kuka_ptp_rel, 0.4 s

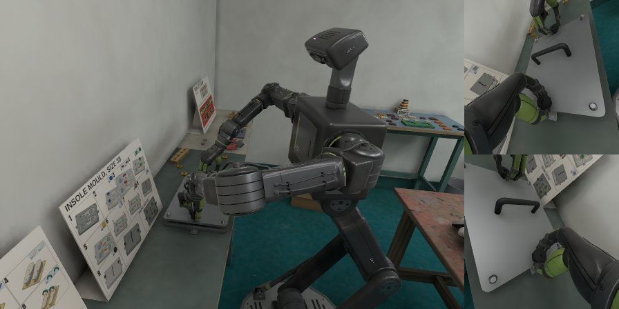R joints 71 85 -99 125 53 -34 28, 378 -300 61, -1 0 -100, 89 46 -1, 27, tips 15 26 124, 24 67 126, 6 68 126, -10 42 57, -22 42 51. L joints 92 23 -118 100 78 -26 13, 440 -29 59, 1 0 -100, -32 95 0, 26, tips 15 -24 124, 24 -66 126, 6 -65 125, -10 -41 57, -21 -40 52. Torso joints 432. Base. Camera 417 799 699, -10 -89 -44, -99 9 5

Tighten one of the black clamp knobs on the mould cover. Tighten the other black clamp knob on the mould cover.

R: PTP_REL {A1 -4.31, A2 -4.78, A3 2.18, A4 6.27, A5 -22.43, A6 -20.95, A7 42.32}
R: GRIP(12.4)
R: SET_thumb({thumb_x -0.1, thumb_y -0.9, thumb_z 0.0})
R: SET_ring({ring_x 0.6, ring_y 1.2, ring_z -1.2})
L: PTP_REL {A1 -12.29, A2 0.45, A3 17.47, A4 -11.64, A5 24.95, A6 -19.27, A7 -52.11}
L: GRIP(11.9)
L: SET_thumb({thumb_x -0.1, thumb_y 3.9, thumb_z 0.8})
L: SET_index({index_x 0.2, index_y -2.6, index_z 0.9})
L: SET_middle({middle_x 0.1, middle_y -1.6, middle_z 0.2})
L: SET_ring({ring_x 0.4, ring_y -1.7, ring_z -0.9})
SET_torso({t1 2.0})
